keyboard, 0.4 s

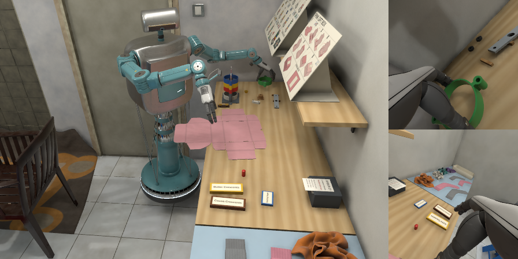R 61 694 1241, 30 95 -4, -10 -2 -100, 96, tips 15 -17 120, 21 110 123, 4 111 122. L 485 918 2133, 2 100 0, -98 2 20, 96, tips 15 13 123, 21 -101 126, 4 -99 125. Base. Camera 988, -2 53 85, 100 5 0

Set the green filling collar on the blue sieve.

L> a60 r22 e2 x13
